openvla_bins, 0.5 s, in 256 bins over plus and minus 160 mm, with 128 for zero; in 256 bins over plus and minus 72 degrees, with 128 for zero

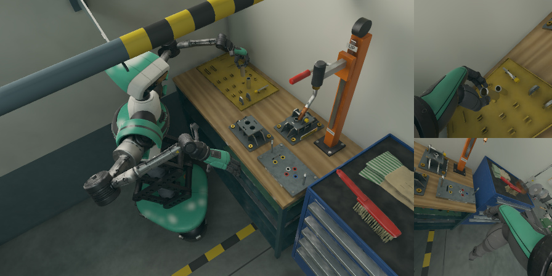R 64 122 1125, 15 64 76, 99 -9 -12, 96, tips 15 -12 123, 21 106 124, 4 106 125, -13 107 122, -28 104 102. L 209 -430 1688, 16 62 77, -93 36 -11, 19, tips 15 -29 124, 24 -63 125, 6 -63 125, -10 -41 57, -22 -41 51. Base. Camera 1217, -15 -64 -76

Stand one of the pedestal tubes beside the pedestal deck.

128 128 128 128 128 128 255 128 128 128 128 128 128 128 128 128 128 128 128 128 128 128 126 202 72 133 134 132 12 128 128 128 128 128 128 128 128 128 128 127 128 128 128 128 128 128 128
